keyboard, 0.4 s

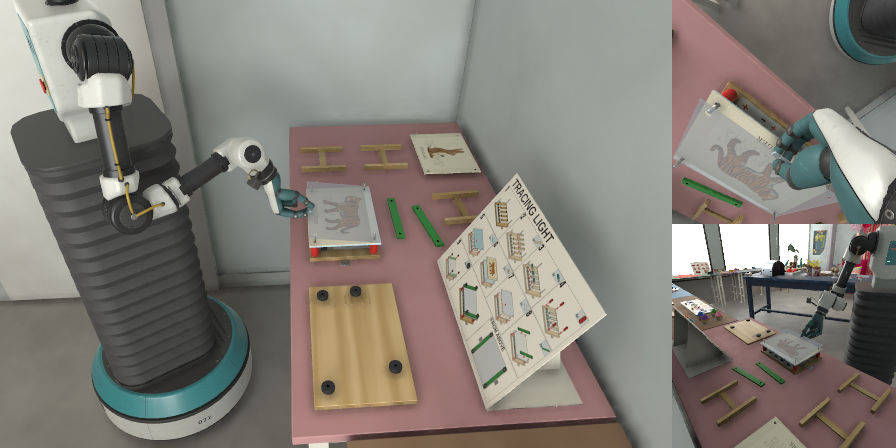R -66 828 1108, 94 34 8, -33 94 -7, 0, tips 15 40 123, 23 54 124, 6 53 124, -10 43 56, -22 41 51. Base. Camera 906, 0 62 78, 100 -1 0

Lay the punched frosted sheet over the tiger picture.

> f5 w1 k1 j14 ring 0 0 1
